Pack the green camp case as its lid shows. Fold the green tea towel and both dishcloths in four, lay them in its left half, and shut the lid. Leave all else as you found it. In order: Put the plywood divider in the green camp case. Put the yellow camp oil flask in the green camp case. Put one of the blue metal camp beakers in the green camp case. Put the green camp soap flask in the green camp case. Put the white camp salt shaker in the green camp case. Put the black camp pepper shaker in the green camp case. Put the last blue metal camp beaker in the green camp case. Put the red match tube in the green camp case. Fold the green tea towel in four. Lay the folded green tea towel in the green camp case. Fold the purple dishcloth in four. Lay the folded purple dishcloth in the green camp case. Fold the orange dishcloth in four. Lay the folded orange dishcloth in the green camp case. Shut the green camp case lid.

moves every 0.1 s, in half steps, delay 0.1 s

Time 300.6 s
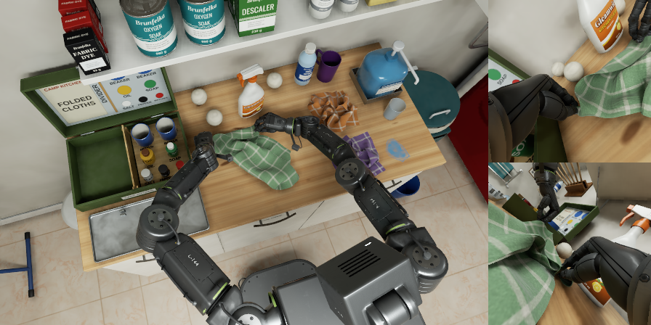C569 R516789398435575514427433515000t512531605i519543606m501543606r489538602l477540592e586738331 L471783377498599514515514402000t513466604i518456606m504465604r490462602l477460592e450707286

R514444479500502500500 L502466487
R516440472499510498500 L501462483
R518442467498516494500 L499462484497500499500
R519444462498518494500 L499460484e496466493
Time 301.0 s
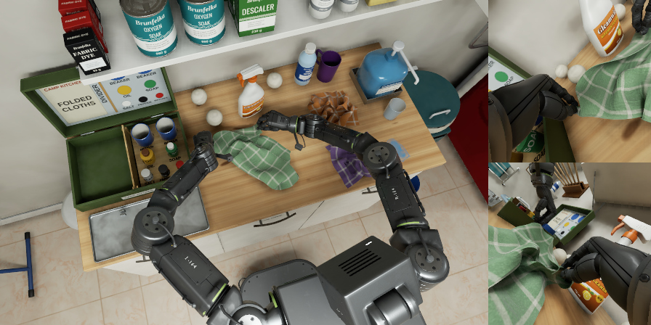C569 R518781396436575517427434518000t512531605i519543606m501543606r489538602l477540592e603726338 L471777375498599514515514402000t513465604i518456606m503466603r490462602l477460592e448704284

R519446462496516495500 L501462485
R518452465496514495500 L499466485
R515458470498512494500 L500470487
R511466477499510496500 L499476490
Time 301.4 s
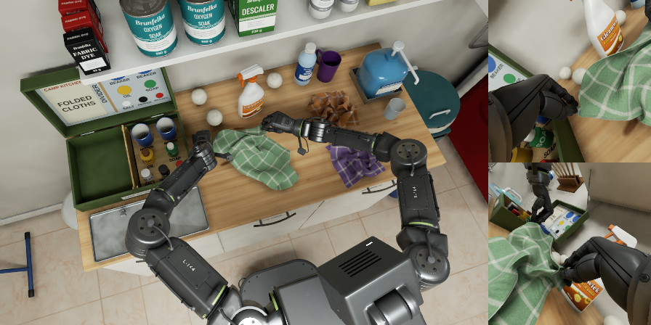C569 R522772390441578522427437527000t512531605i519543606m501543606r489538602l477540592e619721338 L470771373498599513516513402000t513465604i518456606m503466603r490462602l477460592e446699282

R509476482499508498500 L499482492
R506486487 L500490494
R504494492 L501494496
hold
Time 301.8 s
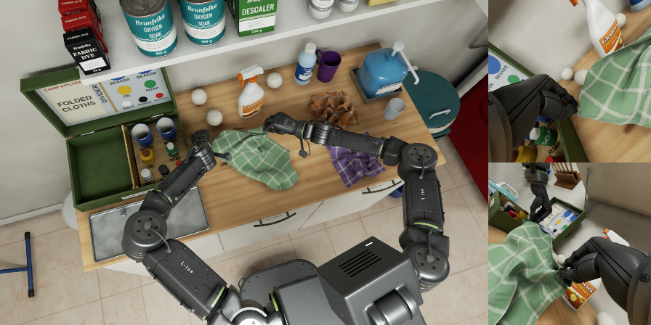C569 R523768388443579524427438531000t512531605i519543606m501543606r489538602l477540592e626723336 L470768372498599513516513402000t513465604i518456606m503466603r490462602l477460592e445697280

hold
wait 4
L504498499
hold
hold
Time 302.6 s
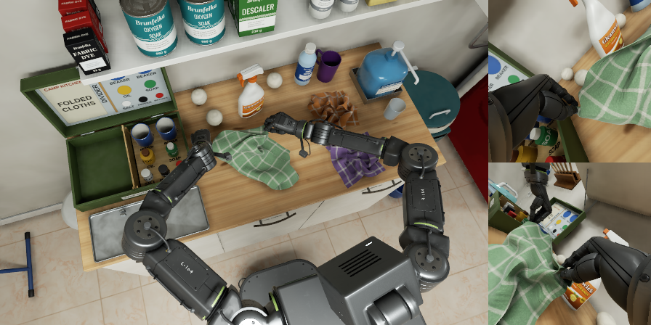C569 R523768388443579524428438531000t512531605i519543606m501543606r489538602l477540592e626723336 L470768372498599513515513402000t513465604i518456606m503466603r490462602l477460592e445697280

hold
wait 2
R506486492499504498500 L504486492502500499500
R511472488497508497500 L506472487503500501500
R519456481497514497500 L513454481504500501500
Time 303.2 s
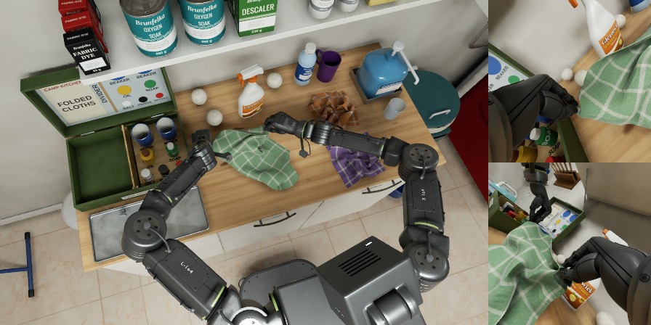C569 R524767387444579525428439532000t512531605i519543606m501543606r489538602l477540592e627723336 L471767372498599513515513402000t513465604i518456606m503466603r490462602l477460592e445697280

R525444479497516497500 L518444477504500501500
R529438478496518495500 L519438475504498501500
R529436480496520495500 L519438475504498501500e494468483
R527436481496520495500 L517438475504500501500e494468481
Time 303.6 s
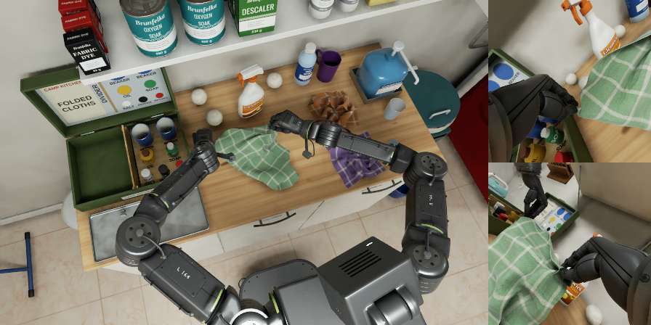C569 R528757384449581528429442540000t512531605i519543606m501543606r489538602l477540592e633729332 L473757368498599516516516403000t513465604i518456606m503466603r490462602l477460592e443693276

R527438481498520494500 L517438475504500501500e496466482
R529436480498520494500 L517438475504500501500
R529436480496520495500 L519438475504500501500
R529436480496520495500 L517438475504500501500
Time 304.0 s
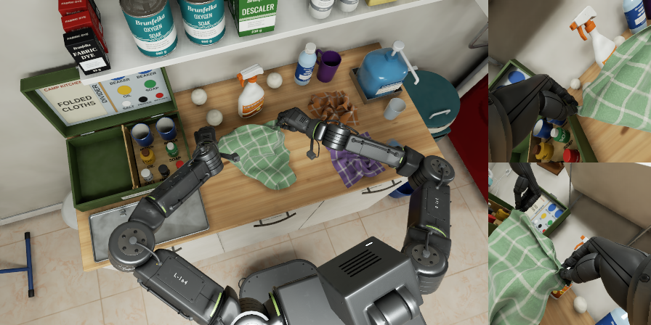C569 R533746381455583532433445550000t512531605i519543606m501543606r489538602l477540592e638730329 L476747365497598519516519403000t513465604i518456606m503466603r490462602l477460592e441687273

R527438481496520495500 L517436475504500501500
R527438479496520495500 L517438475504500501500
R527438479496520495500 L517438475504500501500
R527436479496518493500 L519438475504500501500e501470483
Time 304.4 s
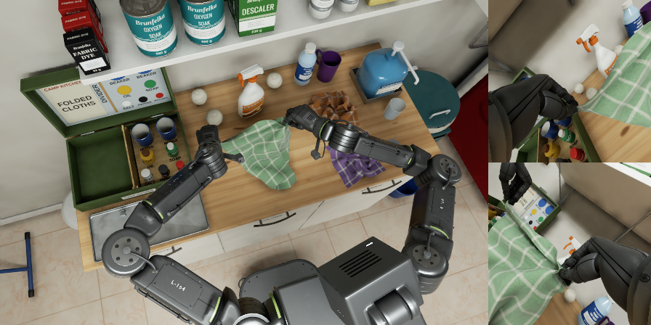C569 R538736378462585535438448559000t512531605i519543606m501543606r489538602l477540592e640726329 L479736361497598522516522404000t513465604i518456606m503466603r490462602l477460592e440683269

R527438481496518493500 L518438477504500501500
R525442481496518495500 L516442478504500501500
R522450484496516495500 L515450480
R517460488497512497500 L511460484503500501500
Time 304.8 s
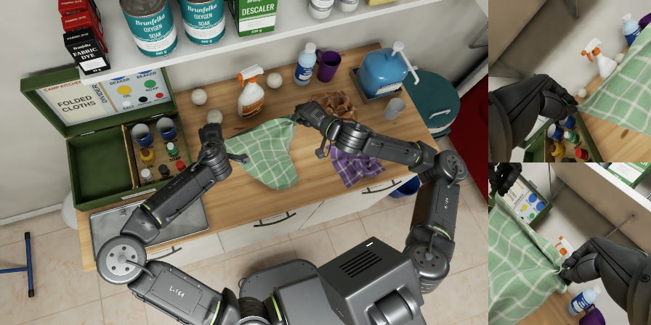C569 R543725375469587537444452567000t512531605i519543606m501543607r489538602l477540592e641721330 L483725357496597525516525405000t513465604i518456606m503466603r490462602l477460592e440678265

R511468490499510496500 L508470487
R508482493499506498500
hold
hold
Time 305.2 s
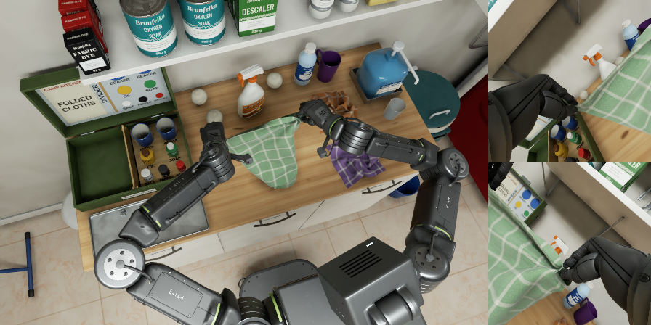C569 R545720374472588537447453570000t512531605i519543606m501544607r489538602l477540592e641718331 L484721355496597525516526405000t513465604i518456606m503466603r490462602l477460592e440676264

L499498498
hold
hold
hold
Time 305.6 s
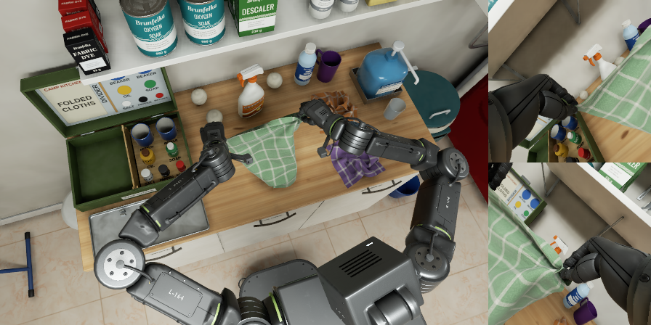C569 R545720374472588537447453571000t512531605i519543606m501544607r489538602l477540592e641718331 L484720355496597525516526405000t513465604i518456606m503466603r490462602l477460592e440676264

hold
R501486497499502498500 L501484496503500501500
R501470496497506499500 L503470495
R499450492497508497500e482468514 L504450492504502501500e505480490
R499438490497510497500e480450517 L504440492504502501500e506476487
R501432489495512497500e480436515 L503432491504502501500e508474487
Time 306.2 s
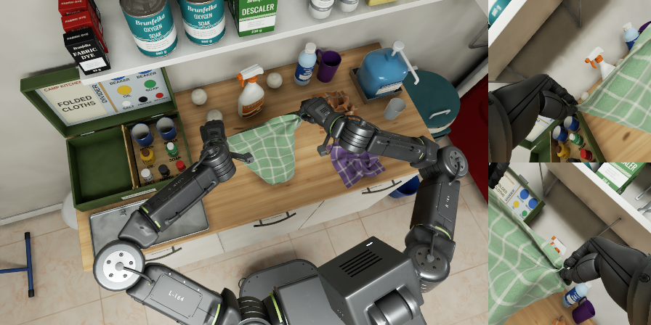C569 R545716373474589537448455572000t512531605i519543606m501544607r489538602l477540592e639715332 L484716355496596527516527405000t513465604i518456606m503466603r490462602l477460592e441675263

R501432489495512497500e482432514 L505432490504500501500
R499436492495512497500e482430508 L505436490504500501500
R500442494497510497500e487434504 L504442492504500501500
R500454494497508497500e490444501 L503454495
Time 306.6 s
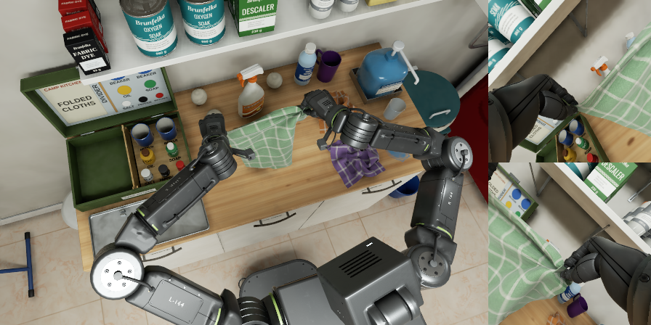C569 R545705372478591536453458577000t512531605i519543606m501544607r489538602l477540592e636704335 L485705354495596529515530406000t513465604i518456606m503466603r490462602l477460592e442670260

R500466494497506499500e494462500 L503466495503500501500
R501480496e496478499 L503482495
R501490497500502500500
L501496497
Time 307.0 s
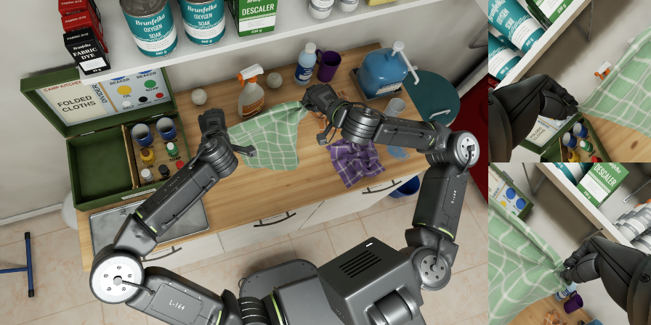C569 R544698371480591535455460580000t512531605i519543606m501544607r489538602l477540592e635696335 L485698353495595531515531406000t513465604i518456606m503466603r490462602l477460592e443668259

hold
hold
hold
R503496497 L501494497
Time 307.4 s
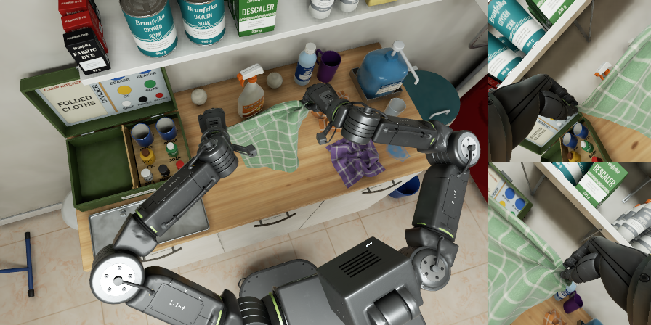C569 R545698372480591535456459580000t512531605i519543606m501544607r489538602l477540592e635695335 L485698353495595531515531406000t513465604i518456606m503466603r490462602l477460592e443668259

R503484497e500486500 L501484497e499486503
R501466497e498468501 L501466497e499468503
R501448497e498452501 L501450496e501452502
R501436497e496444501 L501436496e503446501
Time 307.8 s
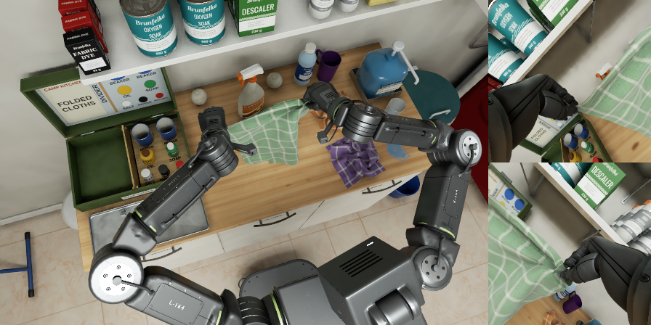C569 R545695372480591535456459580000t512531605i519543606m501544607r489538602l477540592e635693335 L486695353495595531515531406000t513465604i518456606m503466603r490462602l477460592e443666259

R501438497e496446501 L499438496e501448502
R501442497e496448501 L499442498e501448502
R501450497e498450501 L499448498e501450502
R501452497e500452500 L501450497e501452502
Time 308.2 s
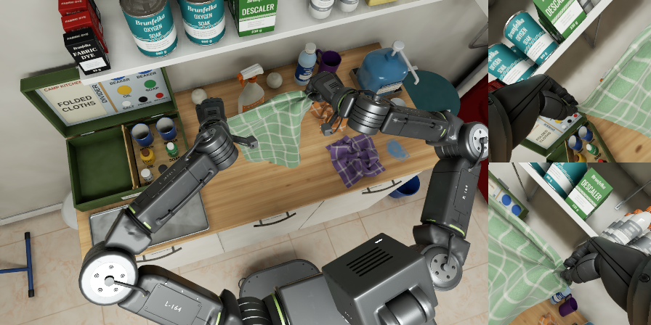C569 R545685371480591535455459580000t512531605i519543606m501544607r489538602l477540592e634683335 L485685353495595531515531406000t513465604i518456606m503466603r490462602l477460592e443656259

R503452497e500454500 L501454497e501454502
R503454497e500456500 L501456497e499456503
R503464497e500460500 L501466497e497458503
R501480497 L501480497
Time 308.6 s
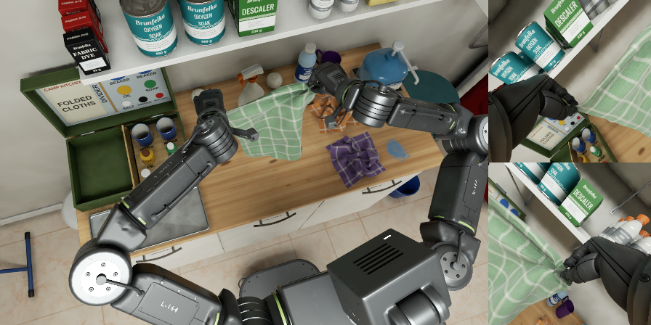C569 R545677371480591535456459580000t512531605i519543606m501544607r489538602l477540592e634675335 L485677353495595531515531406000t513465604i518456606m503466603r490462602l477460592e443648259

hold
hold
hold
hold
